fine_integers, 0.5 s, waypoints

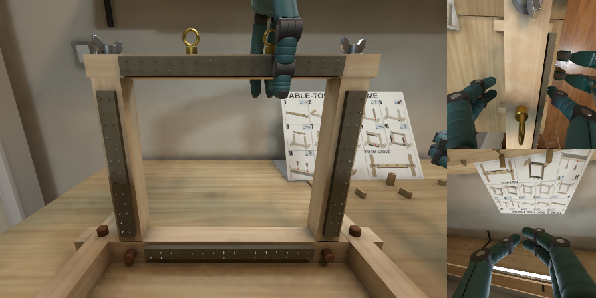R 512 -377 182, 97 -20 13, 20 98 -1, 3, tips 0 -11 146, 12 9 147, -12 10 147. L 470 -62 271, 0 -1 -100, -100 0 0, 83, tips 0 51 146, 12 -50 147, -12 -50 147. Base. Head 0 16. Camera 201 0 262, 96 0 -28, 0 -100 0
51162,-37717,18233,1403,14313,-1721,290,0,-1065,14558,1152,915,14679,-1151,955,14653,47001,-6174,27149,22135,-22225,44,8348,0,5086,14587,1151,-4990,14693,-1152,-4955,14682,0,0,0,2,2804

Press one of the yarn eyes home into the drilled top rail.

51191,-37718,18232,1385,14315,-1695,290,0,-1080,14530,1152,985,14628,-1151,927,14649,47010,-6175,26480,22128,-22265,77,8401,0,5109,14585,1151,-5026,14691,-1152,-4976,14671,-83,-6,-1,2,2809
